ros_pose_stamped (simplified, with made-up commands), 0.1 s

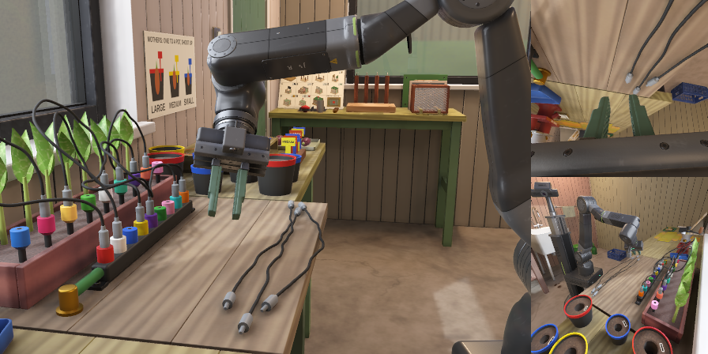R 563 -12 104, 9 67 -74, -99 -4 -16, 24. Base. Camera 522 716 314, -2 -98 -22, -100 2 0
pose: {position: {x: 0.5625, y: -0.0121, z: 0.1043}, orientation: {x: -0.691, y: 0.625, z: 0.204, w: 0.300}}
gripper: {position: 0.0236}
base: {forward: 0.0000, left: 0.0000, turn_left: 0.000}

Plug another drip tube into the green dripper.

pose: {position: {x: 0.5497, y: 0.0127, z: 0.0795}, orientation: {x: -0.616, y: 0.663, z: 0.267, w: 0.331}}
base: {forward: 0.0002, left: 0.0001, turn_left: 0.000}
